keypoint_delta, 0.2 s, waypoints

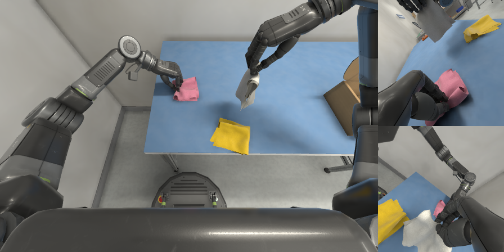R 194 245 303, -5 100 0, -100 -5 0, 0, tips 16 49 120, 23 60 126, 4 54 123, -12 51 122, -27 53 109. L -54 429 405, 25 97 0, -97 25 0, 0, tips 16 -38 125, 22 -50 125, 4 -46 125, -13 -47 121, -27 -49 109. Base. Head 0 54. Camera 1249, 0 89 45, 100 0 0

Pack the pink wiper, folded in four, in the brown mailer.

R500500500505500500496499500t504529482i497474488m501492496r500500500l500501500 L500490500t506455473i496525486m502511493r500500500l500499500 B500500500 E500499
